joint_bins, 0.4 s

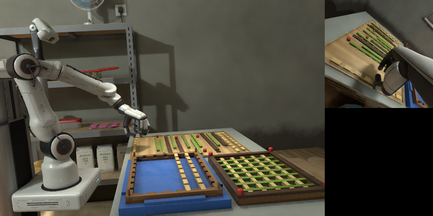R joints -51 -23 137 -53 51 55, 376 259 827, 2 -1 -100, 99 10 2, 6, tips 24 47 155, 25 87 157, 9 61 105, -14 57 94, -30 56 84. Torso joints 291. Base. Camera 593 -1077 1171, -6 99 -14, 100 5 -6

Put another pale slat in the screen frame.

116 133 142 111 118 163 10 128 128 128 128 128 128 128 128 128 128 128 128 128 128 128 128 128 128 128
